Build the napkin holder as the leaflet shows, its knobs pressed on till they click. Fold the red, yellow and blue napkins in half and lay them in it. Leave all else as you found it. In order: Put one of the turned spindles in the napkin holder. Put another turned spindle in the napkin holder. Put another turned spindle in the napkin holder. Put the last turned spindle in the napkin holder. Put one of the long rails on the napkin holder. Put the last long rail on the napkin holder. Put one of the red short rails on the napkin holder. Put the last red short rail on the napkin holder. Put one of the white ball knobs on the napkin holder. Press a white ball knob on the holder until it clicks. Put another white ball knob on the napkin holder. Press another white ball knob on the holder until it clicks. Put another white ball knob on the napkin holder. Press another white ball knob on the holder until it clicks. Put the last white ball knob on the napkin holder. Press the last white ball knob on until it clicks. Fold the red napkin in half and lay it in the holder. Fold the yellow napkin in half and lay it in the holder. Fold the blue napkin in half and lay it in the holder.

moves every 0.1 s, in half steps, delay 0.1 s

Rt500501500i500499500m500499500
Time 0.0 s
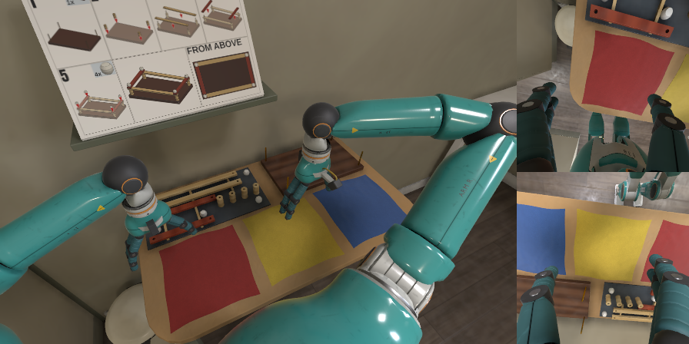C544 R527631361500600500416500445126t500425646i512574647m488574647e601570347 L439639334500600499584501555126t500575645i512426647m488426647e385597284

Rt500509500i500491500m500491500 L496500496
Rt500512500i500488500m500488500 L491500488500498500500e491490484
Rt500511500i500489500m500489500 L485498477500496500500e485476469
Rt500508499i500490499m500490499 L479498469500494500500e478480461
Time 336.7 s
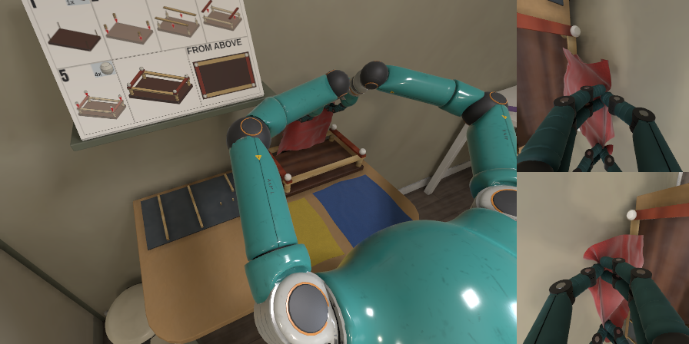C544 R559620463472572564529570435000t500493646i512504648m488504648e646595404 L531621450472572563471431566000t500506646i512496648m488495648e492583362

hold
hold
hold
hold
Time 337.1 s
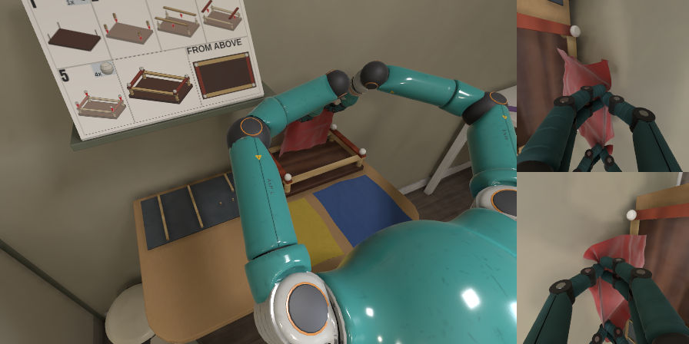C544 R559620463472572564529570435000t500493646i512504648m488504648e646595404 L531621450472572563471431566000t500506646i512496648m488495648e492583362

hold
hold
hold
hold
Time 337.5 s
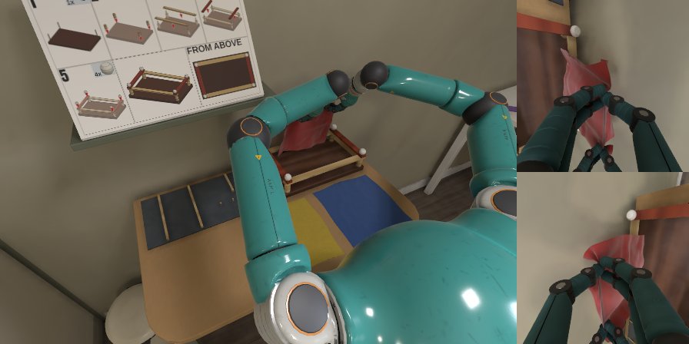C544 R559620463472572564529570434000t500493646i512504648m488504648e646595404 L531621450472572563471431566000t500506646i512496648m488495648e492583362

hold
hold
hold
hold
hold
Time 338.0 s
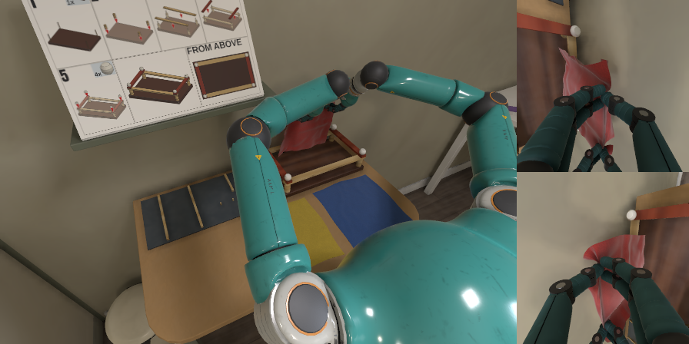C544 R559620463472572564529570434000t500493646i512504648m488504648e646595404 L531621450472572563471431566000t500506646i512496648m488495648e492583362

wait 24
R498502501498500499500 L498504501
R498506501 L498506501
R496510501 L498510501
R496510501498500501500 L498512501498500499500
R498512499498500499500 L496514499
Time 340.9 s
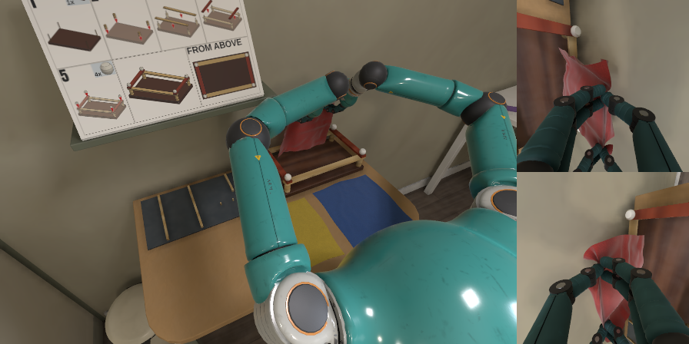C544 R559621463472572563529569434000t500493646i512504648m488504648e645595405 L530622450472572563471431566000t500506646i512496648m488495648e491583362

R499512496498500499500 L498512499
R502514493498500499500 L499512498498500499500
R504514491496500499500 L499512496
R504514491496500499500 L500514494498500499500
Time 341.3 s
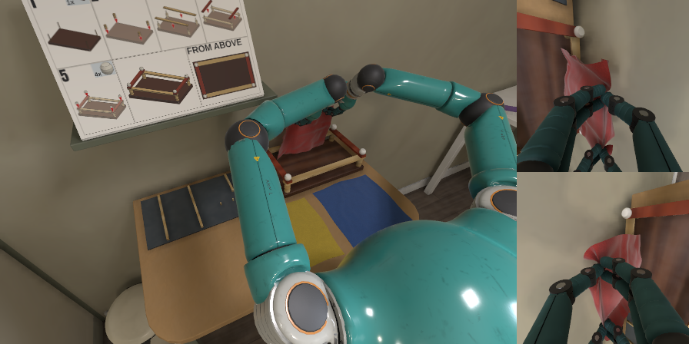C544 R559624462473574561530567432000t500493646i512504648m488504648e645596405 L530625449472574562470432567000t500506646i512496648m488495648e490585363

R504514491495500497500 L502516491496500499500
R505516488493500498500 L504518491496500499500
R507518486493500496500 L506518490495500497500
R509520485491500496500 L505518488493500496500
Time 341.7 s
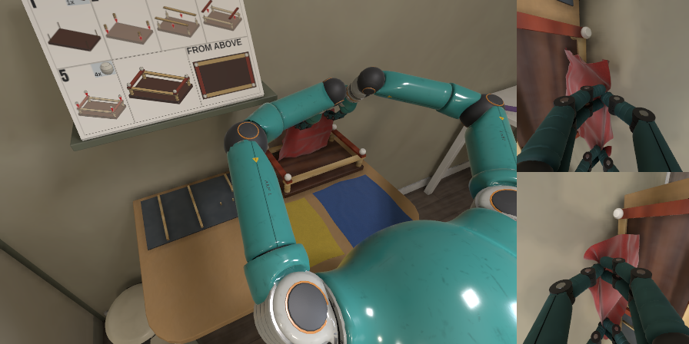C544 R560627460474577558531564430000t500493646i512504648m488504648e645597405 L531629448473575560470434569000t500506646i512496648m488495648e490586363

R506522484491500496500 L506518484491500496500
R506520484488500495500 L508520483491500496500
R508520483488500495500 L508522483490500494500
R508520483488500495500 L508522481488500495500
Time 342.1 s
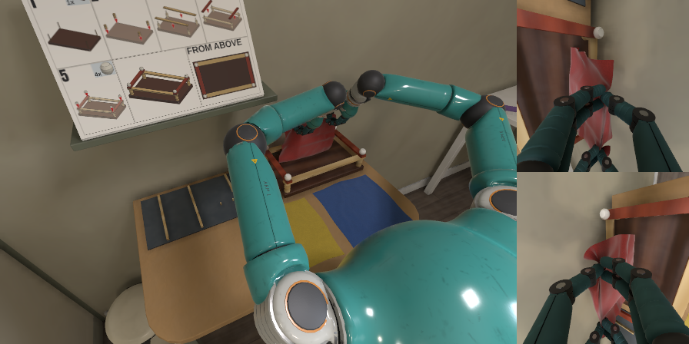C544 R562632456477582552533557425000t500493646i512504648m488504648e646598405 L532633444476580555467440573000t500506646i512496648m488495648e489588363

R508520481488500495500 L508522481486500495500
R508520481486500495500 L508522481486500495500
R508520483486500493500 L508522481486500493500
R508520483488500493500 L508522481486500493500
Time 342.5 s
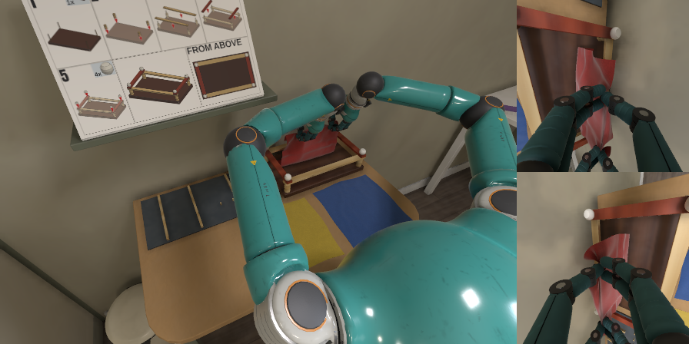C544 R564637452480588544536548420000t500493646i512504648m488504648e645598405 L534638440479586547465449578000t500506646i512496648m488495648e489590364

R508520481488500495500 L508522481486500493500
R508520481486500495500 L509522481486500495500
R508520483486500495500 L509522481486500495500
R508520483486502493500 L509522481486500493500
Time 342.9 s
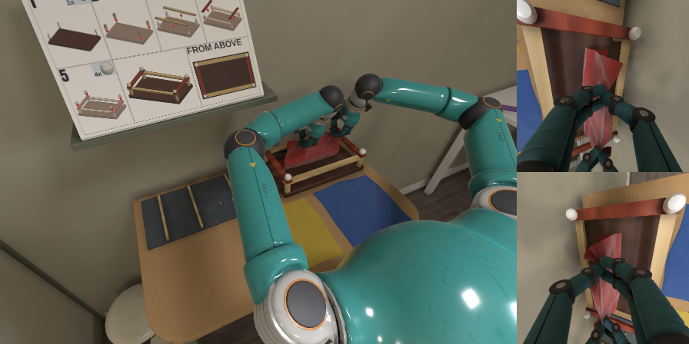C544 R565641448484592536538539416000t500493646i512504648m488504648e645599405 L536643435483591538463459583000t500506646i512496648m488496647e489593365

R508520481486500493500 L508522481486500493500
R508520481488500495500 L508522481486500493500
R508520481488500495500 L508520481486500493500
R508518483486500495500 L508520481486500493500
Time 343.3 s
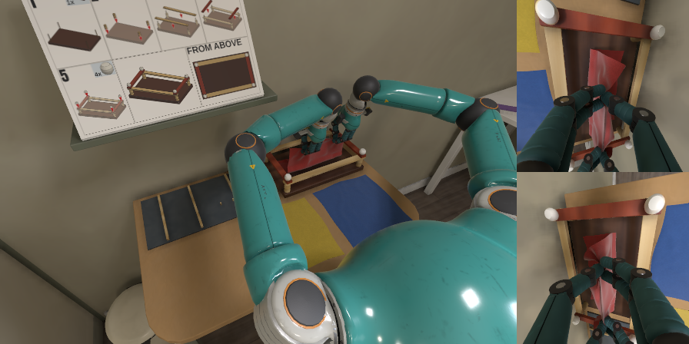C544 R567646444488596527539529413000t500493646i512504648m488504648e644601406 L538648431487595528461469587000t500506646i512496648m488496647e489596365

R508518483486500493500 L508522481486500493500
R506518484488500495500 L508520483488500495500
R505516486491500496500 L508516483488500495500
R505512488491500496500 L507514486491500496500
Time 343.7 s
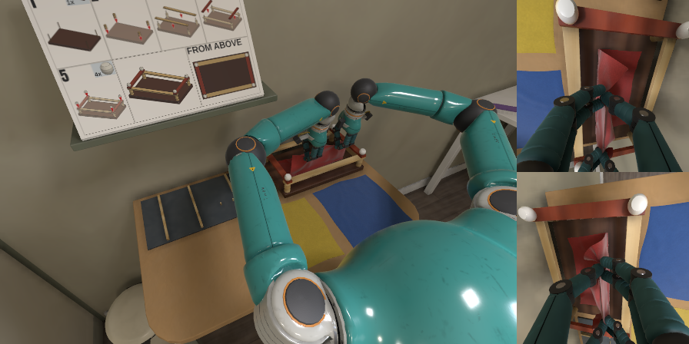C544 R568649441492598519540520411000t500493646i512504648m488504648e644601406 L540652427491598520460479589000t500506646i512496648m488496647e489598365

R506510490493500496500e498498501 L505512488493500496500
R504508493495500497500e498496501 L504510491493500498500
R503504495e500500500 L503506495496500499500
R501502498498500501500e498500501 L501502498
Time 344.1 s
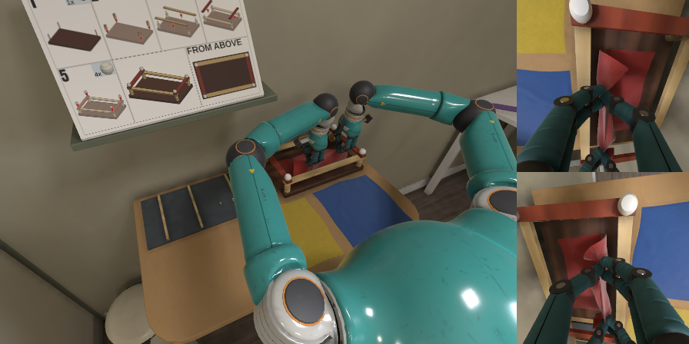C544 R570652438494599513540514410000t500493646i512504648m488504648e643602406 L541655424494599513460486590000t500506646i512496648m488496647e489600366

hold
hold
hold
hold
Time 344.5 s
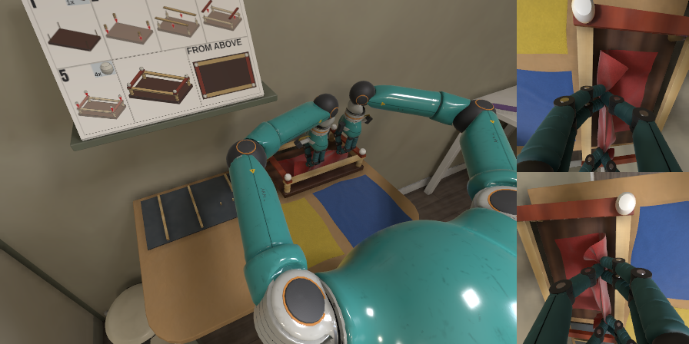C544 R570652438494599512540514410000t500493646i512504648m488504648e643602406 L541655424494599513460486590000t500506646i512496648m488496647e489600366

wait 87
R499500502502500499500 L499500502502500499500
R499500504504500501500 L499500504504500501500
R497502505507500504500 L498502507507500504500
R498504507512500505500 L498502507510500506500
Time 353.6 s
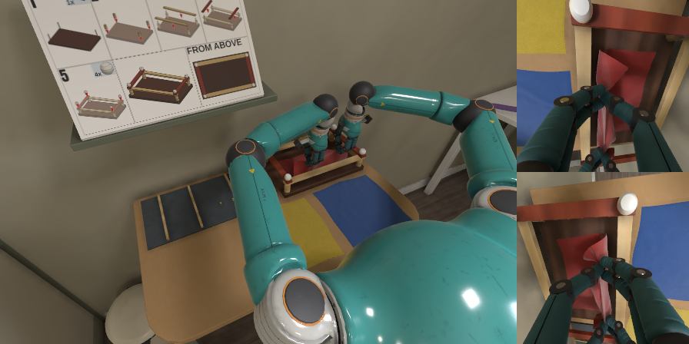C544 R569652438494599514540515410000t500493646i512504648m488504648e643602406 L541655425494599514460484590000t500506646i512496648m488496647e489600366

R497504511514500505500 L496502509514500505500
R495504512514500507500 L495502512516500506500
R493506512517500508500 L493504512517500508500
R495506512517500508500 L493504512517500508500
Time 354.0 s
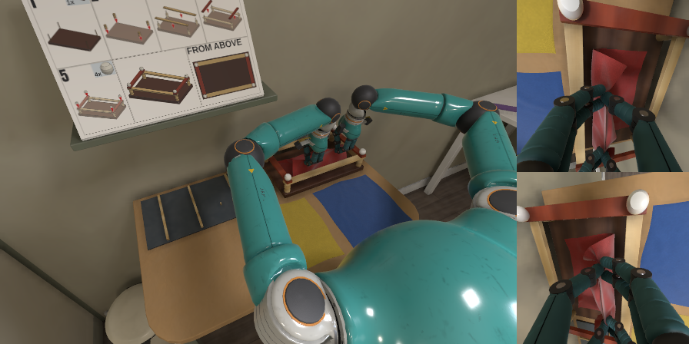C544 R568653441489596525539527412000t500493646i512504648m488504648e647603405 L540656427489596525461472588000t500506646i512496648m488496647e488599365

R495508512517500508500 L495506512516500506500
R495508512517500508500 L495508512516500506500
R495508512519500508500 L495508512517500508500
R495508512519500508500 L495508512519500508500
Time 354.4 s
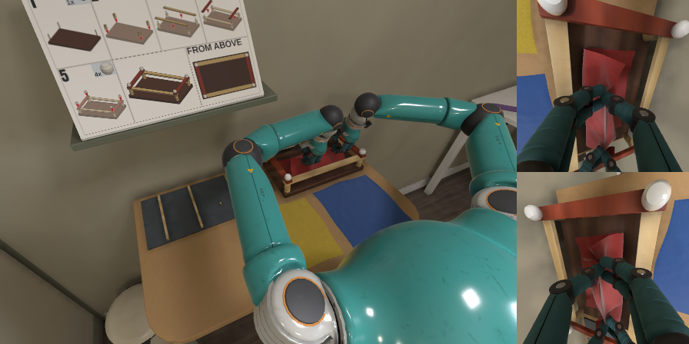C544 R567654444483592537537540416000t500493646i512504648m488504648e649604404 L538657430484592537463460584000t500506646i512496648m488496647e487599365

R495508512517500508500 L495510512519500508500
R495510512517500508500 L495510512517500508500
R497510511518500506500 L497510511517500508500
R496510509518498506500 L496510509517500508500
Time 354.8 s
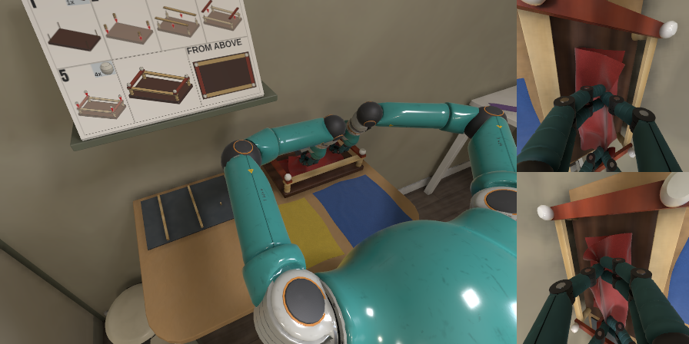C544 R566656447479586547534551421000t500493646i512504648m488504648e651606403 L537658433479586547465449578000t500506646i512496648m488496647e486599365

R496508509516500506500 L496508507514500507500
R496508509512500507500 L498508507512500505500
R498506507510500506500 L498506507509500504500
R499504502507500502500 L497504505507500502500
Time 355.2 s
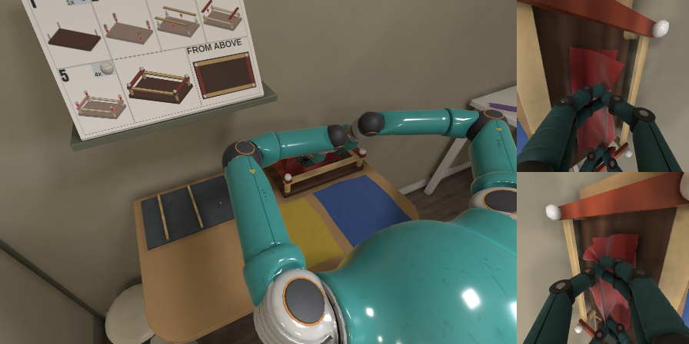C544 R565657449475579556532562428000t500493646i512504648m488504648e653608403 L536660435475579556468439572000t500506646i512496648m488496647e487600365

hold
R500502500
hold
hold
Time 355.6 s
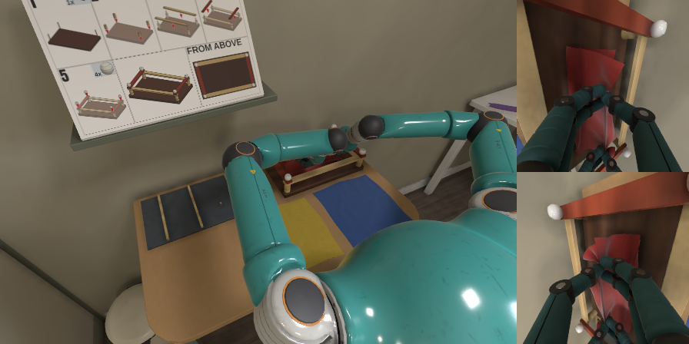C544 R565658449474577559531564430000t500493646i512504648m488504648e653609403 L536660436474577558469436570000t500506646i512496648m488496648e487601365

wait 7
R500496500498500499500 L501498498498500499500
R501494498493500498500 L501494498495500497500
R503490495489500497500 L501490496491500496500
R504486493486500493500e492478502 L502486493486500493500
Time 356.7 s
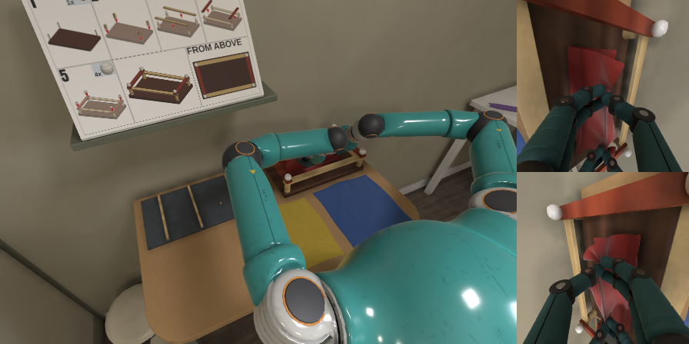C544 R565658449475578557532562428000t500493646i512504648m488504648e653608403 L536660435475578557468438572000t500506646i512496648m488496648e487601365

R504482491483500492500 L504482491481500492500
R504482491479500491500 L505480488479500491500
R505484488477500490500 L507484486477500490500
R507482486477502490500 L507484488477500490500
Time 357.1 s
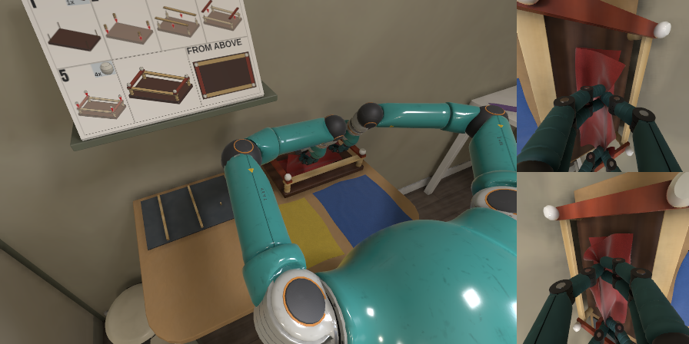C544 R566654447480587544536549420000t500493646i512504648m488504648e650603404 L537656432481588544464452580000t500506646i512496648m488496647e487598365

R506484484477502490500 L507486486477500490500
R506488484475500490500 L506488484477500490500
R507490486475500490500 L506490484475500490500
R507494486474500488500 L507494486474500488500
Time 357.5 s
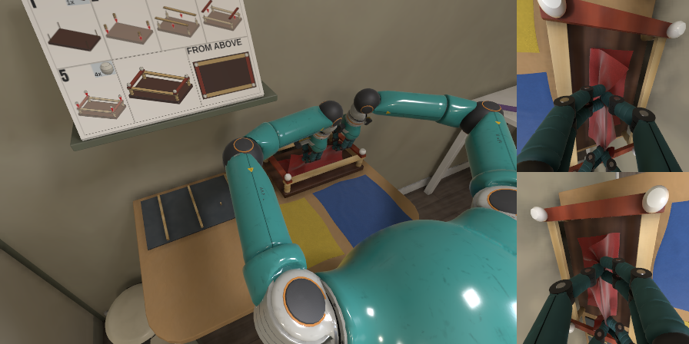C544 R568651443487595528539531413000t500493646i512504648m488504648e646601405 L539654429488595528461469587000t500506646i512496648m488496647e488598365

R507498486474500488500 L505498488476500488500
R505502486474500488500 L505502488477500490500
R505506488477500490500 L505506488477500492500
R504508491479500491500 L504508491479500491500
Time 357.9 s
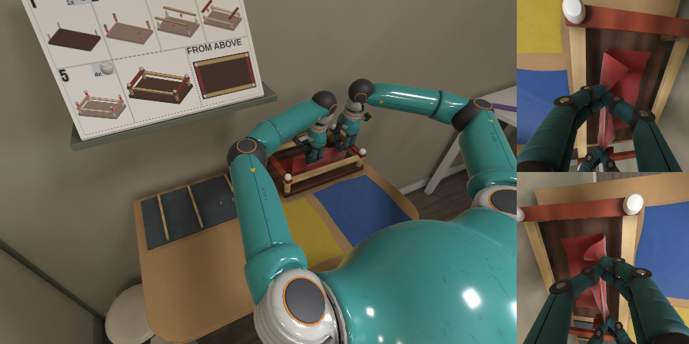C544 R569651439496599509541510409000t500493646i512504648m488504648e640602407 L541653426496599510460489591000t500506646i512496648m488496647e491600366

R503508495483500492500 L501508496483500492500
R499508498486500493500 L499510498486500493500
R501510502488500495500 L498512501488500495500
R499512504490500494500 L499512504489500497500
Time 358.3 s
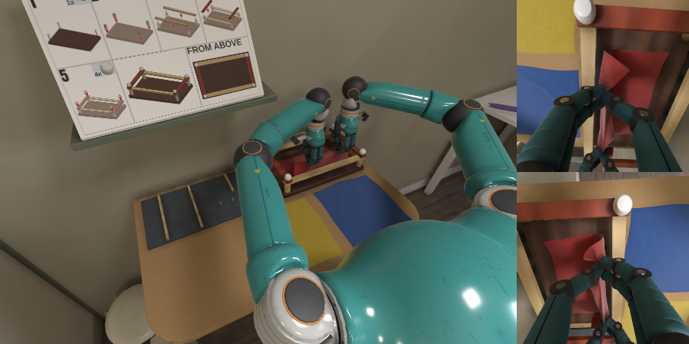C544 R570653438501600497541496409000t500493646i512504648m488504648e636603408 L541655424502600497459503591000t500506646i512496648m488496647e494602367

R499512504490500494500 L500512506489500497500
R499512502491502496500 L497512505491500496500
R499512504493502496500 L497510503493500496500
R499510504493500498500 L499508502493500498500
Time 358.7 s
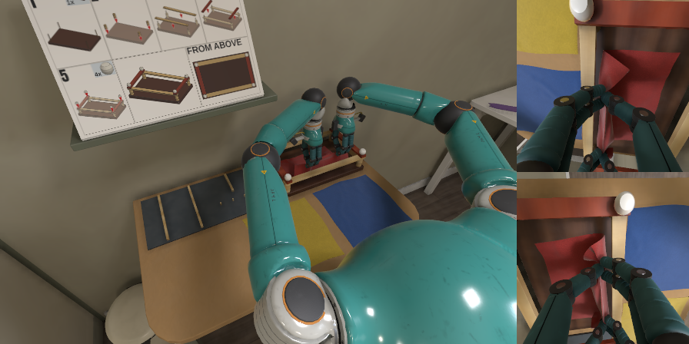C544 R570655439505599489540488409000t500493646i512504648m488504648e632604409 L541658425505599490460511591000t500506646i512496648m488496647e498604368

R499504502
hold
hold
hold
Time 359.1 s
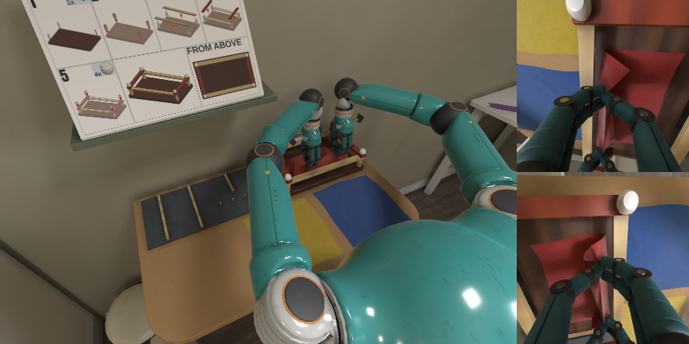C544 R569656439505599487540486409000t500493646i512504648m488504648e631605409 L541659425505599487460514590000t500506646i512496648m488496647e500605368

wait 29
R501500502502500499500 L499500502502500499500
R499500504502500501500 L497502505504500501500
R498502507505500503500 L498502507505500503500
R496502509507500502500 L496502509507500502500
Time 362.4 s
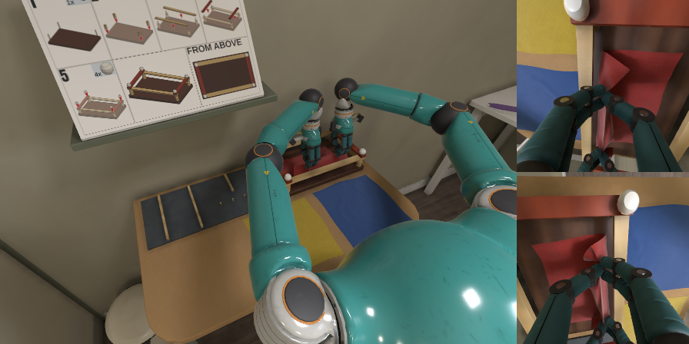C544 R569656440505599489540488409000t500493646i512504648m488504648e631605409 L540659426505599489460512591000t500506646i512496648m488496647e499605368

R496502509509500504500 L497502511509500504500
R495504512512500505500 L492504510509500504500
R495506512512500505500 L495504512509500504500
R495506512509500504500 L495506512509500504500
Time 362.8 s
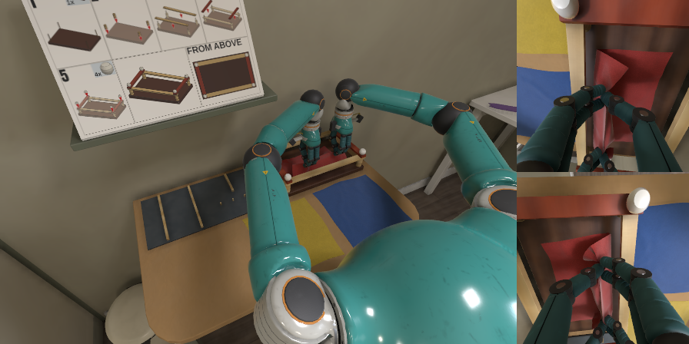C544 R568657442502600496540496409000t500493646i512504648m488504648e633605409 L539660428502600495460505591000t500506646i512496648m488496647e498604368

R495506512509500504500 L497506511509500504500
R496506509509500504500 L494506510509500504500
R496506509507500504500 L494506510509500504500
R496506509507500502500 L496506509507500504500
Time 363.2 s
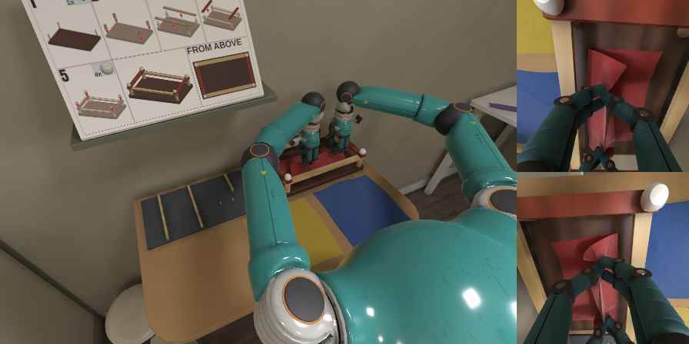C544 R567658444499600502540502409000t500493646i512504648m488504648e634605409 L538661431499600501460498591000t500506646i512496648m488496647e496604368

R498506507505500503500 L498506507505500503500
R499504504504500501500 L499502504504500501500
hold
L498500501
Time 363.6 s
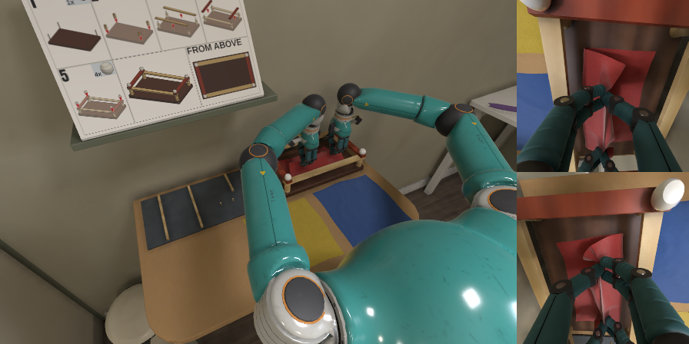C544 R566659446497600506540506409000t500493646i512504648m488504648e634606409 L538662432497600506460493591000t500506646i512496648m488496647e496605368

hold
hold
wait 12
R499500502502500501500 L501500502502500501500
R497500505505500503500 L499500504505500503500
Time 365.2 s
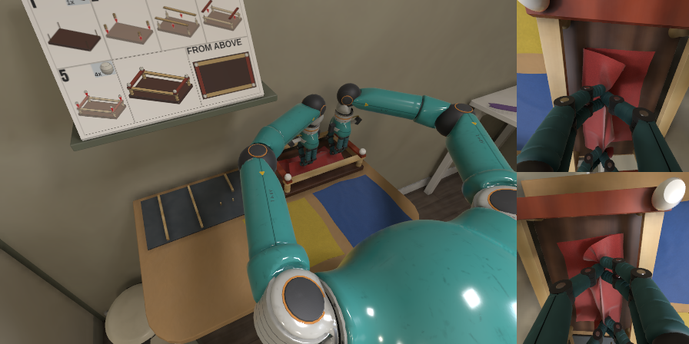C544 R566659446497600507540507409000t500493646i512504648m488504648e634606409 L537662432497600506460493591000t500506646i512496648m488496647e495605368

R498500509507500502500 L496500507507500502500
R497500511509500504500 L494500510509500504500
R495502512512500505500 L495500512512500505500
R493502514512500505500 L493500514512500505500
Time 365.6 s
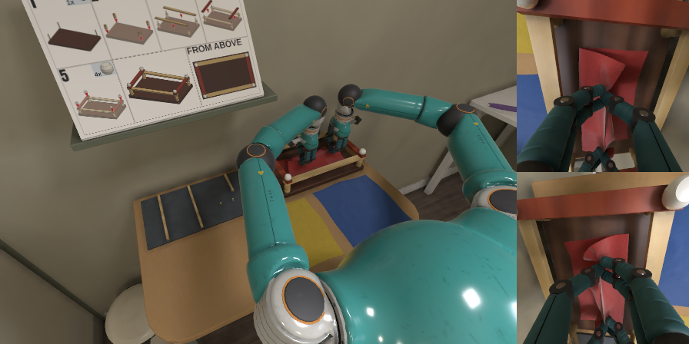C544 R565659448495599512540514409000t500493646i512504648m488504648e635606409 L537662434495599512460487591000t500506646i512496648m488496647e495604367

R494502516514500507500 L492500517514500507500
R494502516516498506500 L492502517514500507500
R493502514514498507500 L493502514514500507500
R493502514512500507500 L493502514514500507500
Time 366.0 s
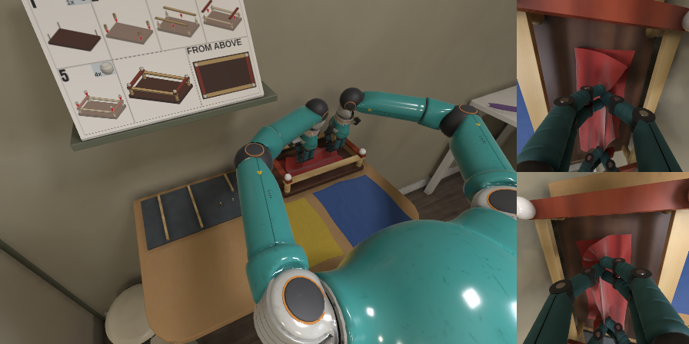C544 R563659452489597524540526412000t500493646i512504648m488504648e638607408 L535662438489597524461474588000t500506646i512496648m488496647e493604367

R495504514512500505500 L495504512514500505500
R495504514514500505500e508496498 L495504512512500505500
R495506512512500505500 L493506512512498505500
R495506512512500505500 L495506512512500505500
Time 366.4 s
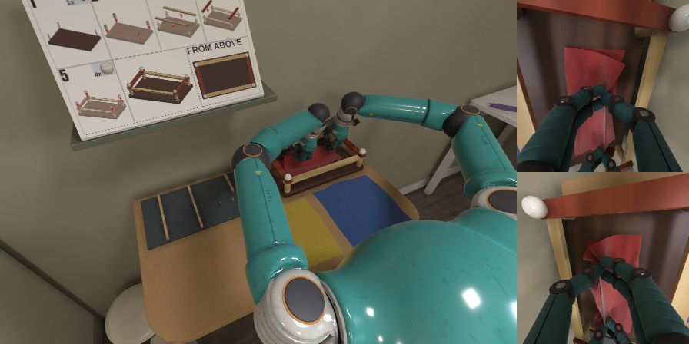C544 R562660455486594532538535414000t500493646i512504648m488504648e639607408 L534663441486594531462466586000t500506646i512496648m488496647e492604367

R495508512512500505500 L495506512512500505500
R495506512512500505500 L495506512512500505500
R497506511512500505500 L495506512512500505500
R496506509511500503500 L494506510509500504500
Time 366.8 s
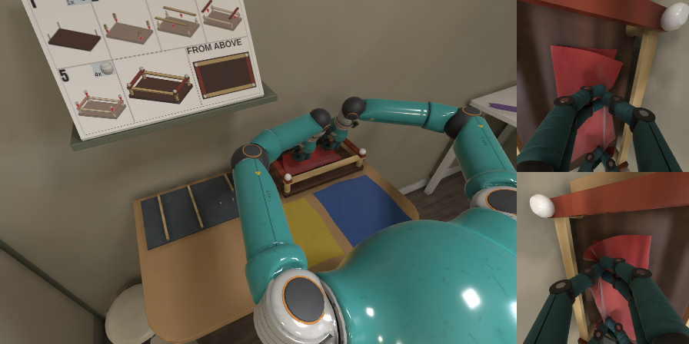C544 R561662458482590540536544418000t500493646i512504648m488504648e641608407 L532664444482590541464455582000t500506646i512496648m488496647e491604367

R496504507507500504500 L496504507507500502500
R498502507505500503500 L497504505505500503500
hold
hold
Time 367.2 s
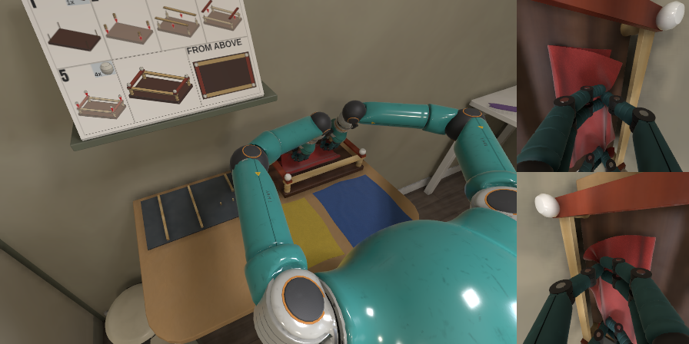C544 R560662459480588544536548420000t500493646i512504648m488504648e642609407 L532665445480588544465452580000t500506646i512496648m488496647e491605367

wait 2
R501498498 L499496498
R503494495498500499500 L501494496499500498500
R502490493 L502490493498500499500
R504488491496500499500 L504488491496500499500
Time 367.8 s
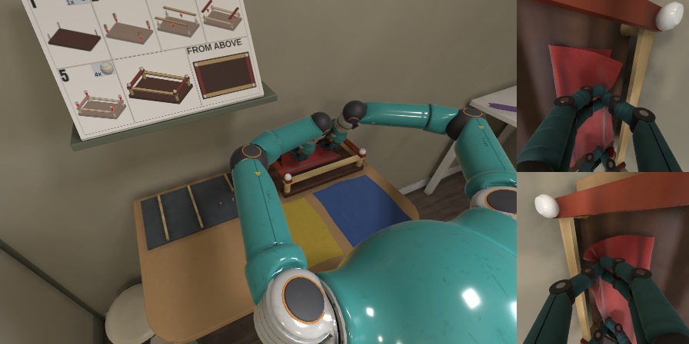C544 R561661458481588543536547420000t500493646i512504648m488504648e642608407 L532664445481588544464452580000t500506646i512496648m488496647e490604366

R505484488493500498500 L505484488493500498500
R507482488493500498500 L507482486493500496500
R507480486493500498500 L507480486493500496500
R508480483493500496500 L508480483493500498500
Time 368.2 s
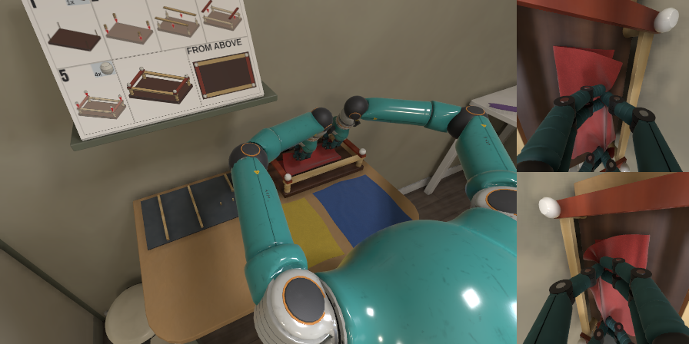C544 R562659456482590540536544418000t500493646i512504648m488504648e642607407 L533661442482590540464456582000t500506646i512496648m488496647e490602366

R508482481490500494500 L508482481491500496500
R507484480488500495500 L508486481488500495500
R507486480488500495500 L508486481488500495500
R509488481488500495500 L509486479488500495500
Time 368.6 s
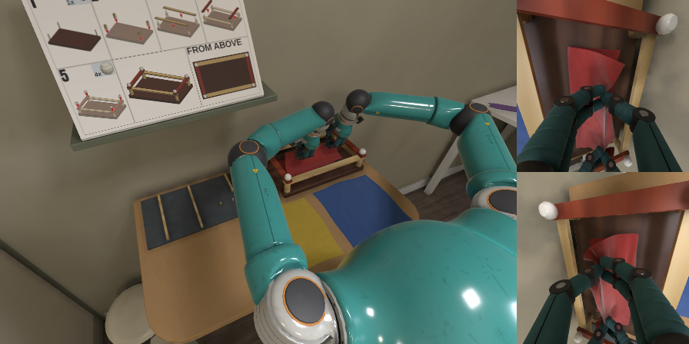C544 R563655452485593534538537415000t500493646i512504648m488504648e642604407 L535657438485593534462463585000t500506646i512496648m488496647e490600366

R509488481488500495500 L509486479488500495500
R509486479486500495500 L509488479488500495500
R509490479486502493500 L509490479486500493500
R509494479486502493500 L509494479486500493500
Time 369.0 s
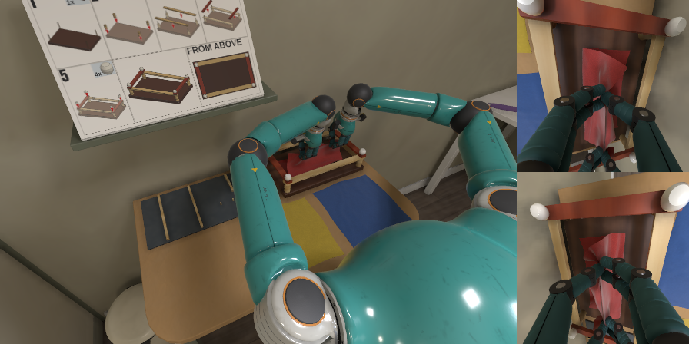C544 R566652447489596524539526412000t500493646i512504648m488504648e642602407 L537654433489596525461473588000t500506646i512496648m488496647e490599366

R509498479484500494500 L511498479484500494500
R511500479483500492500 L511502479484500494500
R509502479483500492500 L509504481483500492500
R506504484486500493500 L506504484486500493500
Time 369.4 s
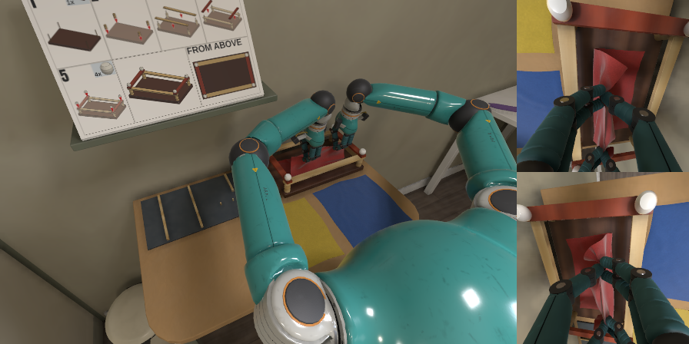C544 R568651442495599513540514409000t500493646i512504648m488504648e640602407 L539654428494599513460486591000t500506646i512496648m488496647e491600366

R503506489491500496500 L503506489491500496500
R503508495 L502510493496500499500
R500512500 L500512500
R499514504 L499512504
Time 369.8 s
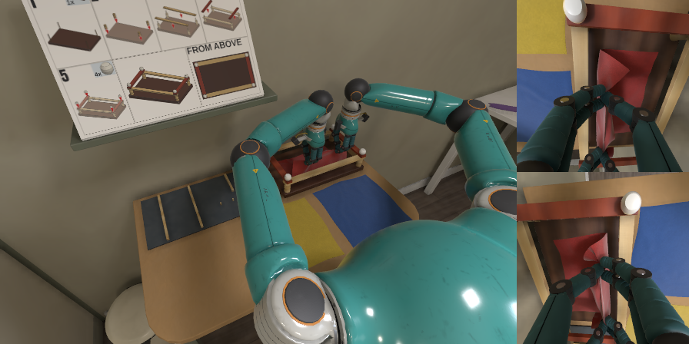C544 R569652440497600507540508409000t500493646i512504648m488504648e640602407 L540655426497600507460492591000t500506646i512496648m488496647e491601366

R498514507502500501500 L498512507502500501500
R498512507507500502500 L496512507507500502500
R496510509509500504500 L496510509509500504500e496494499
R497508511512500505500e510500497 L496508509512500505500
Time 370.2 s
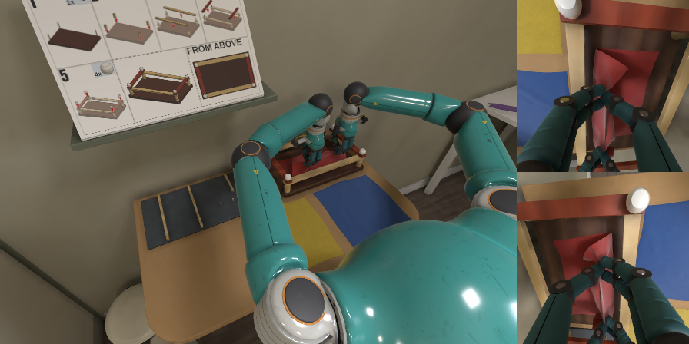C544 R568655441496599509540510409000t500493646i512504648m488504648e640603407 L540658427496599509460490591000t500506646i512496648m488496647e491602367

R497508511514500507500e512498497 L494506510514500507500
R495506512514500507500e512500497 L495506512514500507500
R495506512514500507500e510504497 L495506512514500505500
R495504512514500507500e513500494 L495504512514500505500
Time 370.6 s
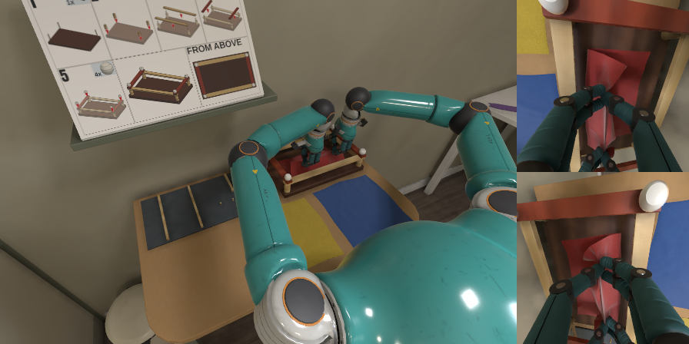C544 R567657444492598519540520410000t500493646i512504648m488504648e642604407 L539660430491598519461480590000t500506646i512496648m488496647e490601366

R496506509512500505500e511500495 L494504510512500505500
R496506509512500505500e508504498 L496506509512500505500
R497508511512500505500 L496510509512500505500
R495502512514500505500 L495504512512500505500
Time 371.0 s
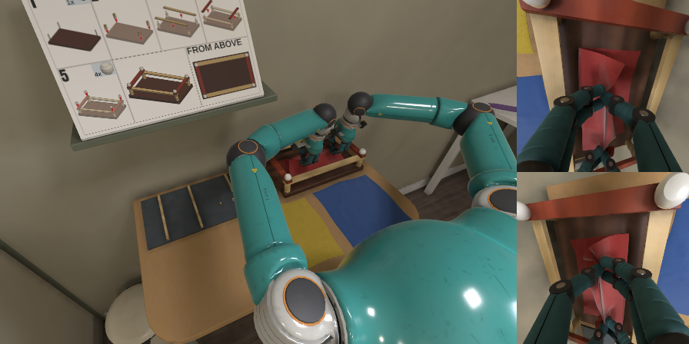C544 R566658446488595528538530413000t500493646i512504648m488504648e644604406 L537661432488595528462470587000t500506646i512496648m488496647e489600366

R496500509512500505500 L496498509512500505500
R497504505507500504500 L497504505507500504500
L497502505504500501500
hold
